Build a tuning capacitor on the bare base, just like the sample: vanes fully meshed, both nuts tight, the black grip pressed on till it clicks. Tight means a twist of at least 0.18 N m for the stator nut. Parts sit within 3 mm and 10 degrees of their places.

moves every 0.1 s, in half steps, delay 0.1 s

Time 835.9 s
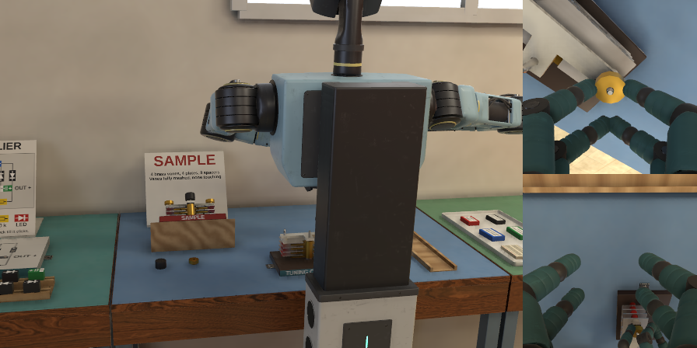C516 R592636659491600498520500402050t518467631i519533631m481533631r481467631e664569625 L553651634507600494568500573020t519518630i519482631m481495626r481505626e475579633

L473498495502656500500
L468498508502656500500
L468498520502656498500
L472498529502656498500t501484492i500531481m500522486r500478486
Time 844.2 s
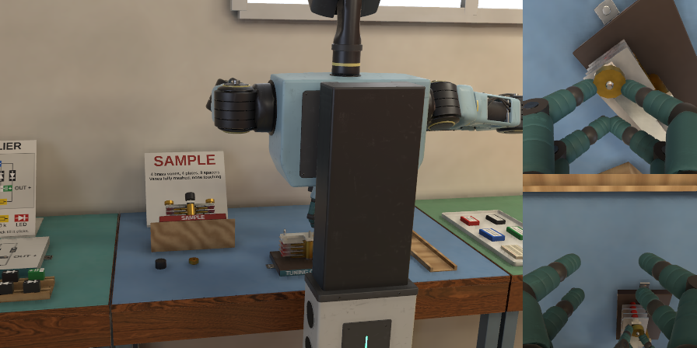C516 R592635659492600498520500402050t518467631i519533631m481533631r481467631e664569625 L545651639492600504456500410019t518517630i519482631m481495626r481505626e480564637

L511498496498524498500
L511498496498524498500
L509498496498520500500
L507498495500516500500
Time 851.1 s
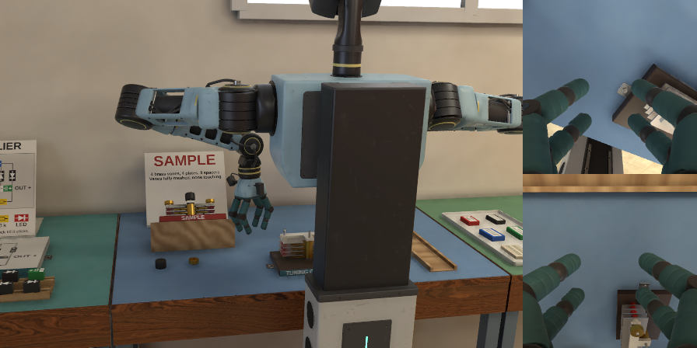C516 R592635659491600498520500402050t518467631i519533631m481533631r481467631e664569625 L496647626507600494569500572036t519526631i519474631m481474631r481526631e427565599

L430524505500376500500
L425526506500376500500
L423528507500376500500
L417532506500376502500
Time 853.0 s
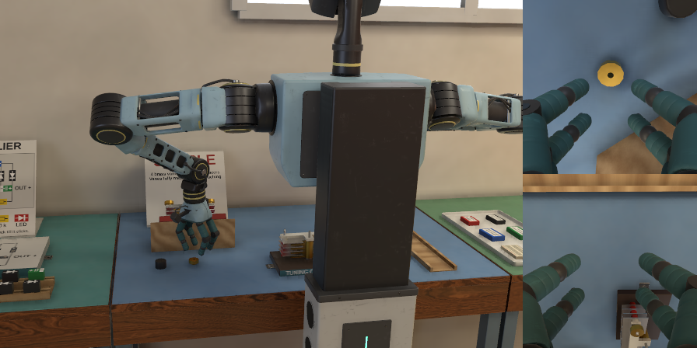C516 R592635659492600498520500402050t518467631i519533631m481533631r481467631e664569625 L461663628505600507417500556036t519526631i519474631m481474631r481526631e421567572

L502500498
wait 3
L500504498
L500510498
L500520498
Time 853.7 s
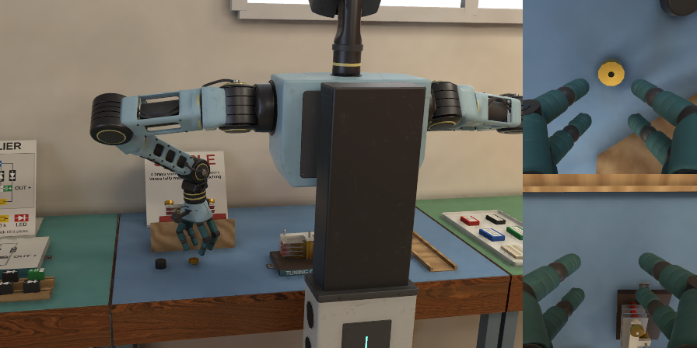C516 R592635659492600498520500402050t518467631i519533631m481533631r481467631e664569625 L461663628505600507417500556036t519526631i519474631m481474631r481526631e421567572

L500526498e502504521
L498528498
L498526500
L500522498
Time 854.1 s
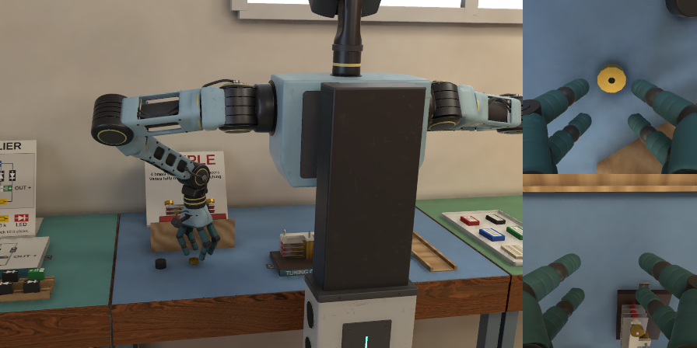C516 R592635659492600498520500402050t518467631i519533631m481533631r481467631e664569625 L461667628505600507417500556036t519526631i519474631m481474631r481526631e421568574

L500516498
L500510498
hold
hold
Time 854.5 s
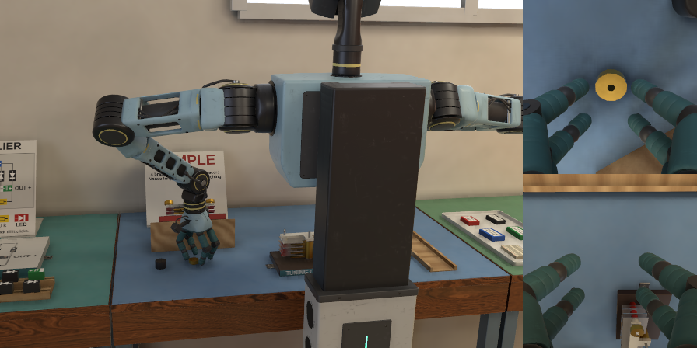C516 R592635659491600498520500402050t518467631i519533631m481533631r481467631e664569625 L461670628505600507417500556036t519526631i519474631m481474631r481526631e421569576

hold
hold
Lt500488500i500513500m500512500r500488500
L500498498500502500500
Lt500488500i500513500m500512500r500488500
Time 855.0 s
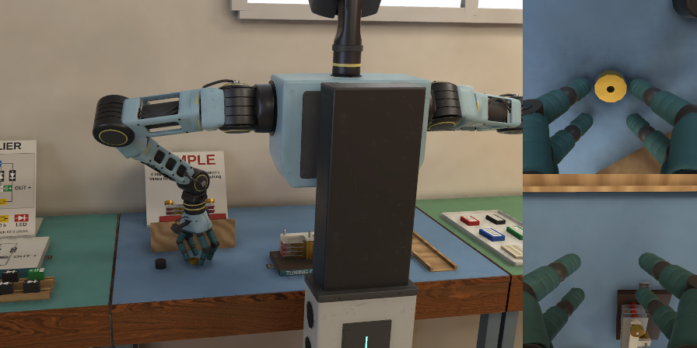C516 R592635659492600498520500402050t518467631i519533631m481533631r481467631e664569625 L461671628505600507417500556027t519521631i519478632m481478631r481521631e421569576

L500498498500500500500t500497498i500507497m500504498r500496498
Lt500489495i500520491m500513494r500487494
L500498498t500482490i500531483m500522487r500478487
L502486498t500479490i500532482m500523486r500477486
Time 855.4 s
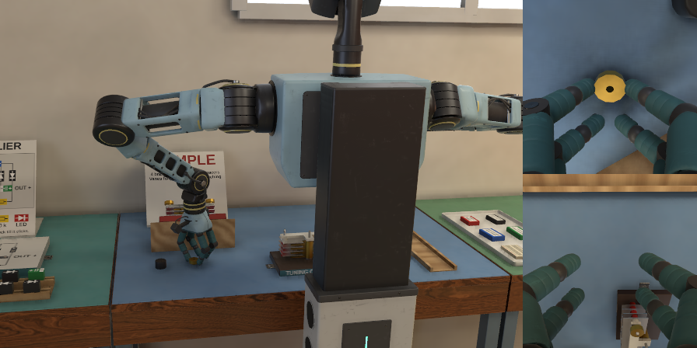C516 R592635659491600498520500402050t518467631i519533631m481533631r481467631e664569625 L461670628505600507417500556023t519519631i519481632m481490628r481510628e421569576

L506468499t500477491i500533483m500518490r500482490
L520442502t500478491
L540420506
L569408510t500479491
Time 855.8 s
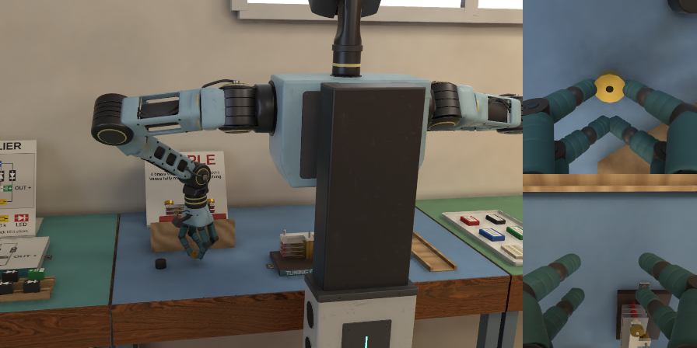C516 R592635659492600498520500402050t518467631i519533631m481533631r481467631e664569625 L462665629505600507417500556020t519518630i519482631m481495626r481505626e421568575

L595404513
L617412517500500500500
L631422518e519498600
L641438520e534500627
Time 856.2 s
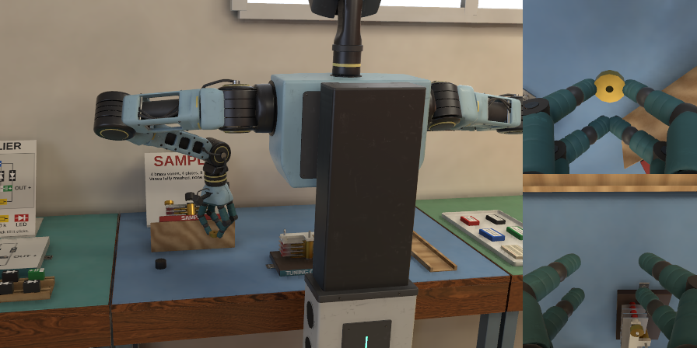C516 R592635659492600498520500402050t518467631i519533631m481533631r481467631e664569625 L480649632504600507417500556020t519518630i519482631m481495627r481505626e422566582

L647450519
L651464520
L651476520
L645492518e595522629
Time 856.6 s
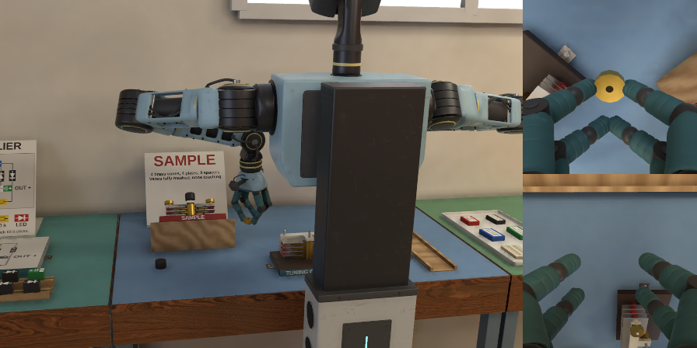C516 R592635659492600498520500402050t518467631i519533631m481533631r481467631e664569625 L500642635504600507417499555020t519518630i519482631m481495627r481505626e428567600

L631504518e599524609
L606512513
L576516509
L544512505
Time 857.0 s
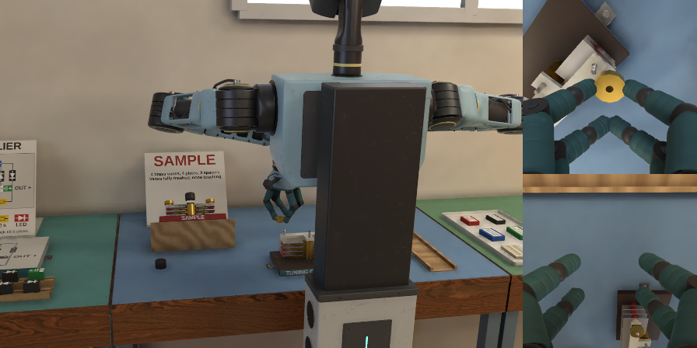C516 R592636659491600498520500402050t518467631i519533631m481533631r481467631e664569625 L521643638504600507417499556020t519518630i519482631m481495627r481505626e444571619

hold
hold
L500500498
hold
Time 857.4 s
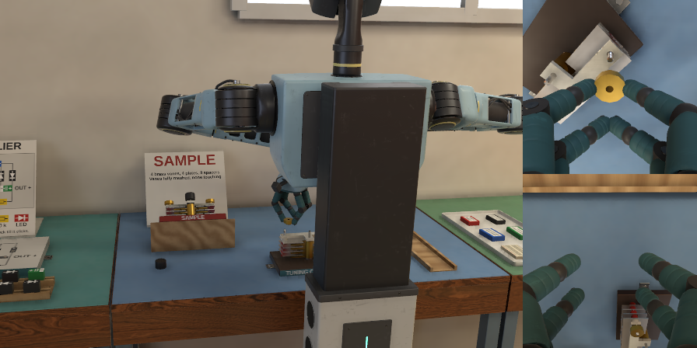C516 R592635659491600498520500402050t518467631i519533631m481533631r481467631e664569625 L525644638504600507417500556020t519518630i519482631m481495627r481505626e448573623

hold
hold
L498500498
L496500497
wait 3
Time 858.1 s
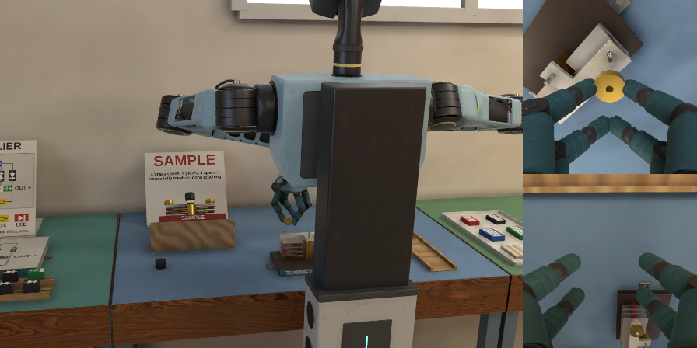C516 R592635659491600498520500402050t518467631i519533631m481533631r481467631e664569625 L524644638505600507417500556020t519518630i519482631m481495627r481505626e448573622

L492500488
L486502479
L483504474
L484506477
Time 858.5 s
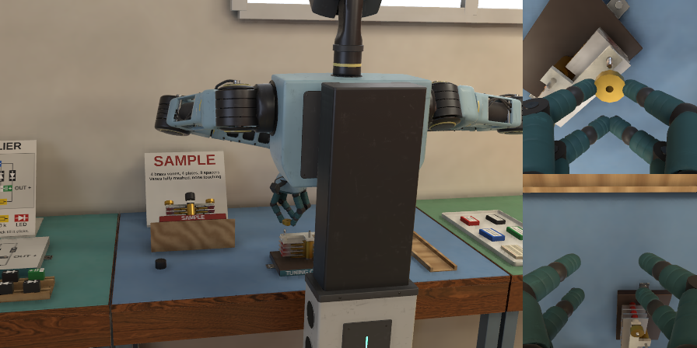C516 R592636659491600498520500402050t518467631i519533631m481533631r481467631e664569625 L523645637505600507417500556020t519518630i519482631m481495627r481505626e447573622

L491508486i500533482
L495510493
L498512498
L498512498
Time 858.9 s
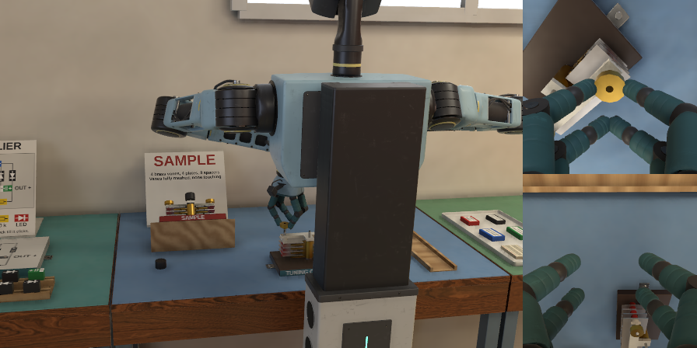C516 R592635659491600498520500402050t518467631i519533631m481533631r481467631e664569625 L522646635505600507417500556020t519518630i519482631m481495627r481505626e446574620

hold
hold
hold
hold
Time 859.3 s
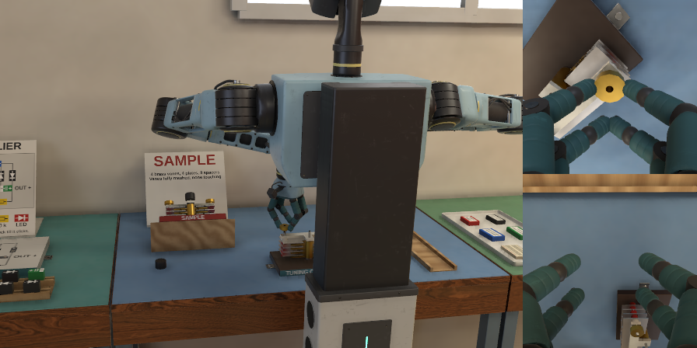C516 R592635659491600498520500402050t518467631i519533631m481533631r481467631e664569625 L522647635505600507417500556020t519518630i519482631m481495627r481505626e446574620

L498506498t500481493i500531484m500515492r500485492
L498512498t500482493i500530485m500513493r500487493
L498516498t500483494i500528486m500512494r500488494
L500514498500504500500i500527487m500511494r500489494
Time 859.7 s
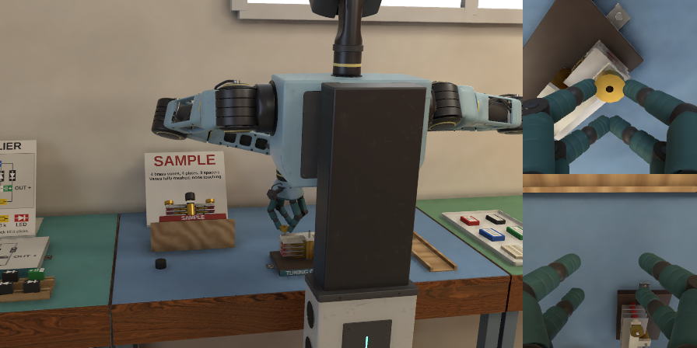C516 R592635659491600498520500402050t518467631i519533631m481533631r481467631e664569625 L522649635505600507417500556020t518518630i519482631m481495627r481505627e446575620

L503508496500524500500t500484494
L505504493500550500500m500510494r500490494e503486507
L507502487500588500500i500526488m500510495r500490495e502478509
L507502483500620500500e506468513
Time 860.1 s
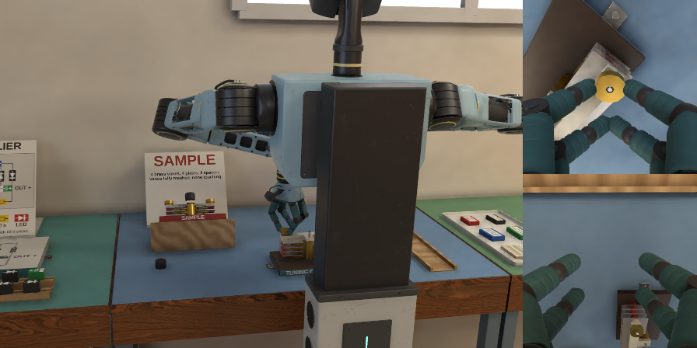C516 R592635659491600498520500402050t518467631i519533631m481533631r481467631e664569625 L522650634506600506427500568020t518518631i519482631m481494627r481506627e446575620

L508502479500640500500e509466516
L505500474500650500500e509464516
L499500473500652498500e511464514
L495500475500654498500t500485494i500525488r500491495
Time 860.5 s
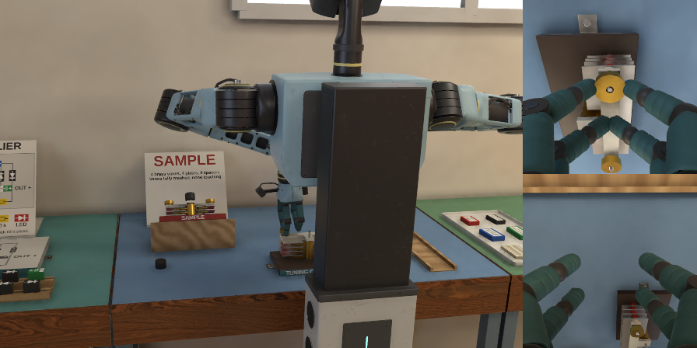C516 R592636659491600498520500402050t518467631i519533631m481533631r481467631e664569625 L524650631508600501493500600020t518518631i519482631m481494627r481506627e448570623

L489500475500654500500
L486500477500654500500t500485495m500509495
L481502482500654500500
L478500486500654500500i500524489e512470511
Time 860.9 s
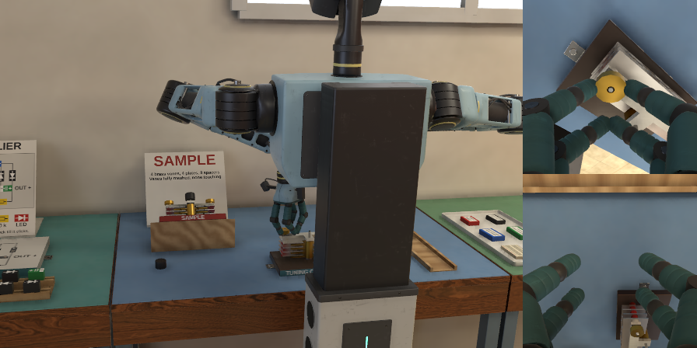C516 R592636659491600498520500402050t518467631i519533631m481533631r481467631e664569625 L523650628506600494571500570020t518519631i519482631m481494627r481506627e449565625

L476500489500654500500e516468511
L477500493500654500500e518464512
L476500499500652500500
L477500504500652502500
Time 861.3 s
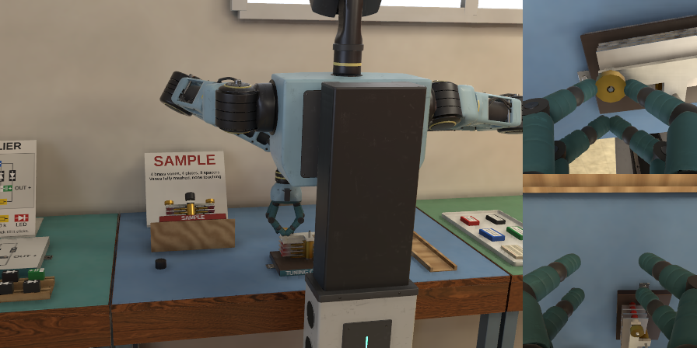C516 R592636659491600498520500402050t518467631i519533631m481533631r481467631e664569625 L519650626500600492600500493020t518519631i519482631m481494627r481506627e452560626

L478500508500654502500
L481500513500654502500
L485500515500654502500
L488500518500654500500e523466509
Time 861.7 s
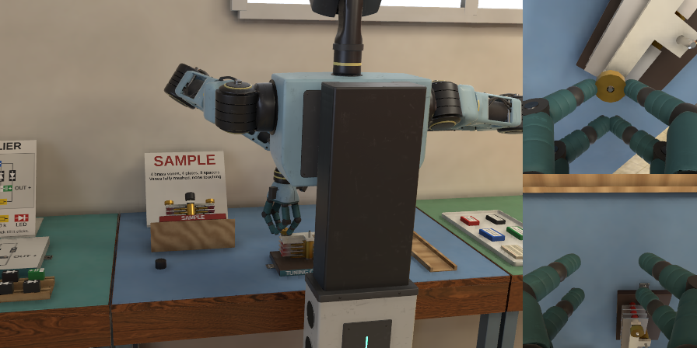C516 R592636659491600498520500402050t518467631i519533631m481533631r481467631e664569625 L516650628493600495560500420020t518519631i519482631m481494627r481506627e454555628

L494500519500654500500
L498500520500654500500
L502500519500654502500
L507500518500652502500
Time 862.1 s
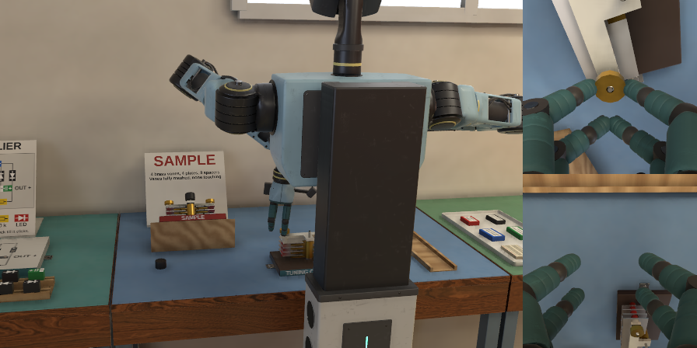C516 R592636659491600498520500402050t518467631i519533631m481533631r481467631e664569625 L515650632492600502479500402020t518518631i519482631m481494627r481506627e458550629

L511500516500652502500
L514500513500650500500
L515500509500630500500e522474504
L511500504502604500500e524476503
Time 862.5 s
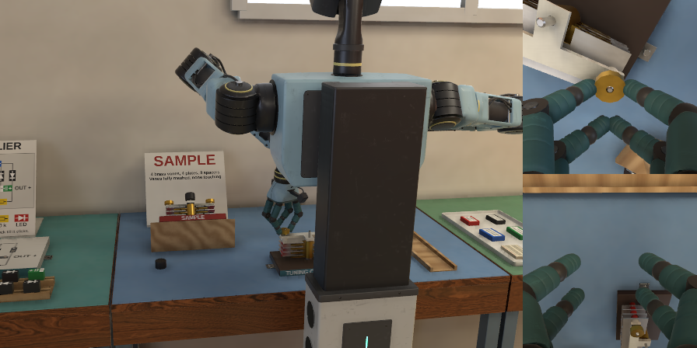C516 R592636659491600498520500402050t518467631i519533631m481533631r481467631e664569625 L517650635496600507413500450020t518518631i519482631m481494627r481506627e461546630

L508500502502566500500
hold
hold
hold
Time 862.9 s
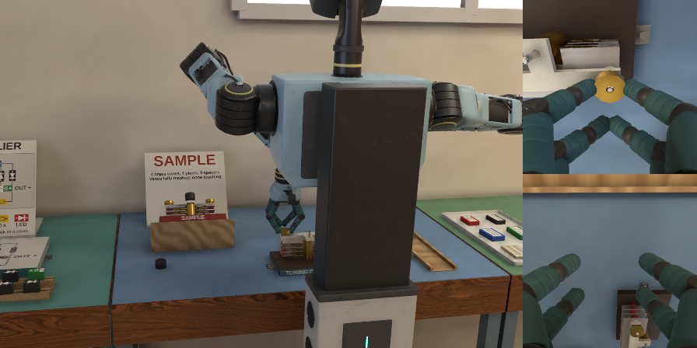C516 R592635659491600498520500402050t518467631i519533631m481533631r481467631e664569625 L519650635498600509401500485020t518518631i519482631m481494627r481506627e464542631

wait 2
L496502497500498500500t500492498i500513496m500505498r500495498
L496500497500492500500t500499500i500499500m500499500r500499500
L494498497500474500500t500502500i500498500m500498500r500502500
L491498496500448500500t500504500i500496500m500496500r500504500
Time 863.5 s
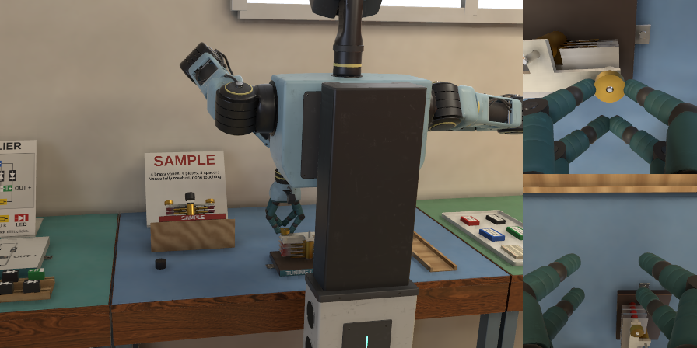C516 R592635659491600498520500402050t518467631i519533631m481533631r481467631e664569625 L519650635498600509401500484022t518519631i519481631m481494627r481506627e464542631

L487498491500412500500t500508500i500494500m500489502r500512502
L484498487500380500500i500494500m500487503r500514503
L483498482500360500500t500503500i500497500m500487503r500513503
L483498480500352500500m500491502r500509502
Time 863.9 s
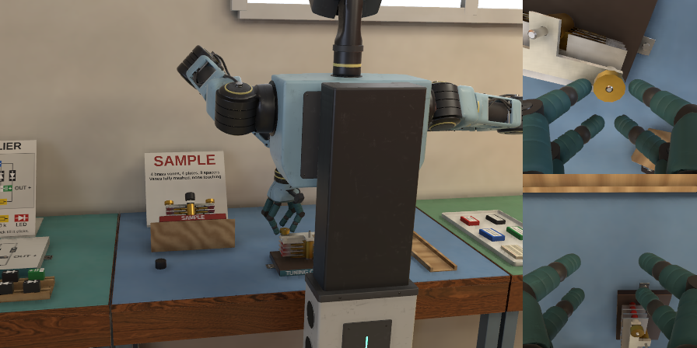C516 R592636659491600498520500402050t518467631i519533631m481533631r481467631e664569625 L517650635495600507415500447034t518525631i519475631m481485629r481515629e462545630

L488500479502348500500i500501500m500494501r500506501
L492500478502348500500t500499500
L496500477502348500500e481530494
L501500476500348500500e483524495
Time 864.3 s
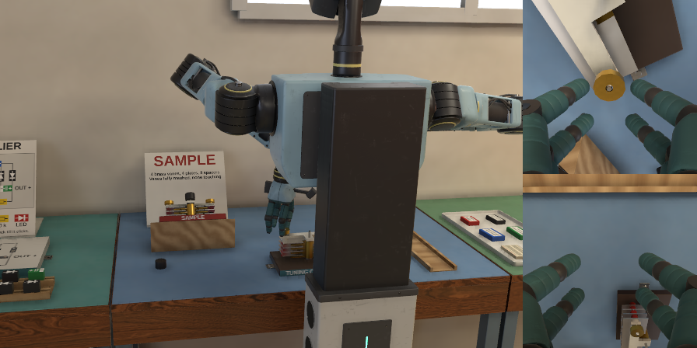C516 R592635659491600498520500402050t518467631i519533631m481533631r481467631e664569625 L515650632491600501483500401035t518526631i519474631m481476631r481524631e458550629

L507500477500348498500e481526492
L511500478500348498500
L514500480500348500500
L517500485500348500500
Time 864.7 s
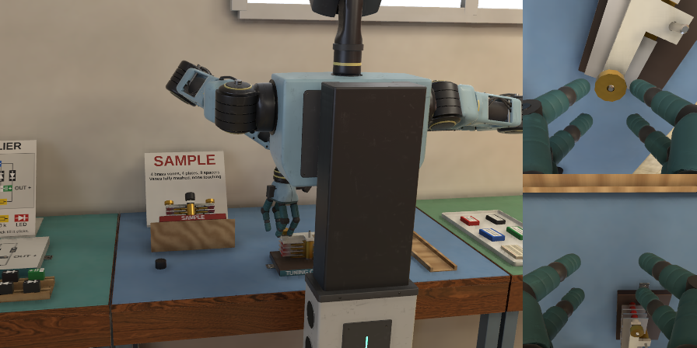C516 R592636659491600498520500402050t518467631i519533631m481533631r481467631e664569625 L516650628493600495562500422034t518525631i519475631m481476631r481524631e455554628

L520500490500348500500
L522500494500348500500e483526491
L520500500500348500500
L520500504500348500500
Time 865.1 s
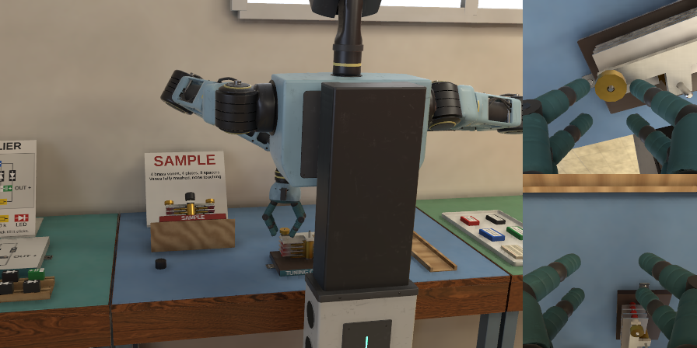C516 R592635659491600498520500402050t518467631i519533631m481533631r481467631e664569625 L519650626500600491600500495034t518525631i519475631m481475631r481524631e452559627

L519500508500348500500
L516500511500348500500
L513500515500346500500e486526489
L509500516500348500500
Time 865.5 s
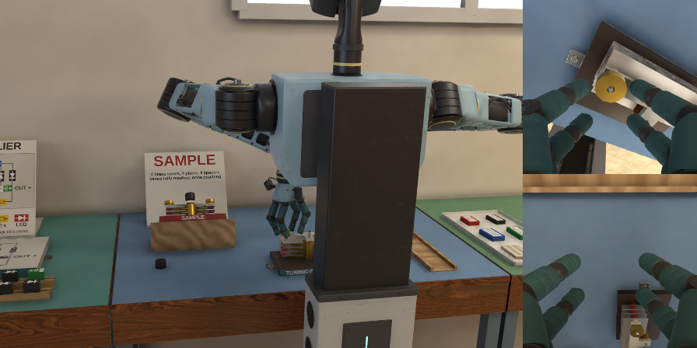C516 R592635659491600498520500402050t518467631i519533631m481533631r481467631e664569625 L522650628506600494570500571034t518525631i519475631m481475631r481524631e450564625

L504500519502348500500
L500500520502348500500
L494500519502346500500
L490498518500350498500e493528486
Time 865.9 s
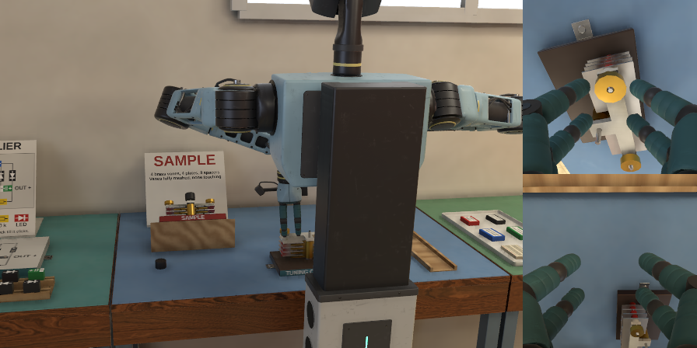C516 R592635659491600498520500402050t518467631i519533631m481533631r481467631e664569625 L524650631508600500493500600034t518525631i519475631m481475631r481524631e448569623

L489500514500370498500e492522488
L490500510500398498500e496518491
L493500505500436500500e497516493
hold
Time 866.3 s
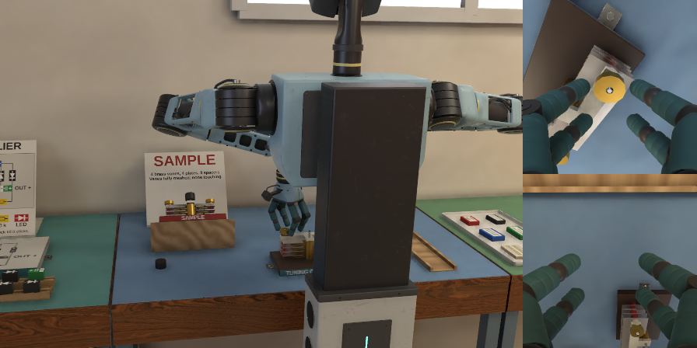C516 R592635659491600498520500402050t518467631i519533631m481533631r481467631e664569625 L522650634506600506427500568034t518525631i519475631m481475631r481524631e446573621

hold
hold
hold
hold
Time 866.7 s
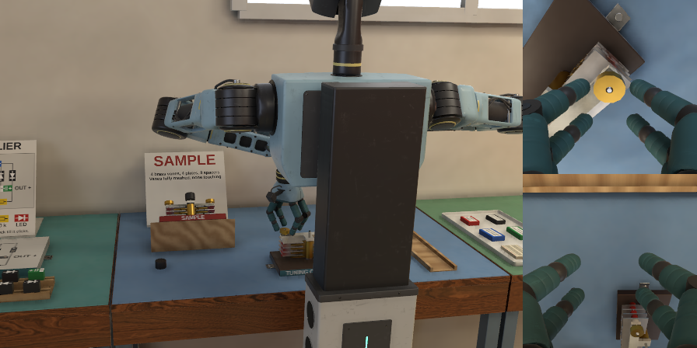C516 R592635659491600498520500402050t518467631i519533631m481533631r481467631e664569625 L522650635505600507418500557034t518525631i519475631m481475631r481524631e446574620

Lt500488500i500513500m500511501r500489501
L500500498502502500500
Lt500488499i500513499m500511500r500489500
L500500498500506500500t500498498i500506497m500502498r500498498
L503500496500526500500t500492496i500514493m500508495r500492495
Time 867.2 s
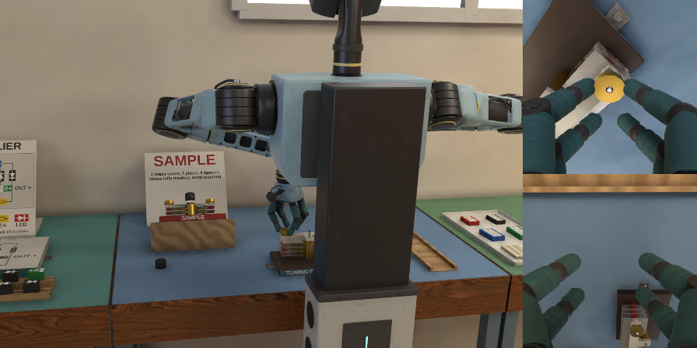C516 R592635659491600498520500402050t518467631i519533631m481533631r481467631e664569625 L522650634505600507418500558022t518518632i519480633m481486631r481514631e446574620

L505500493500552500500t500487493i500522489m500515492r500485492
L507498487500590500500t500485494i500524489m500516492r500484492
L508498481500620500500t500484494i500525489m500513494r500487494e506472511
L506498479500640500500i500524490m500509496r500491496e507466514
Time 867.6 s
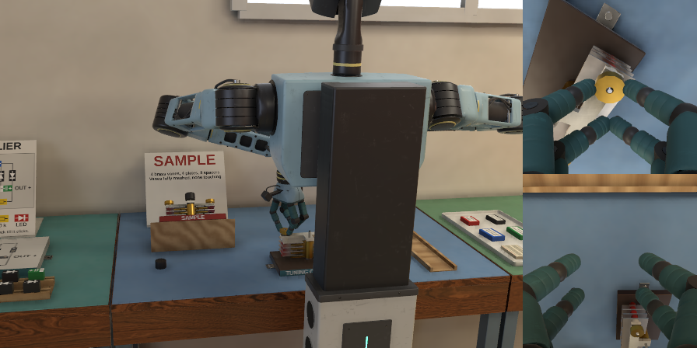C516 R592636659491600498520500402050t518467631i519533631m481533631r481467631e664569625 L523650633507600505440500580020t519518630i519481631m481494626r481506626e447573621

L505498476500648500500e511462516
L499498475500650500500e509464514
L495498475500652500500e511464514
L491498476500652500500e512468513
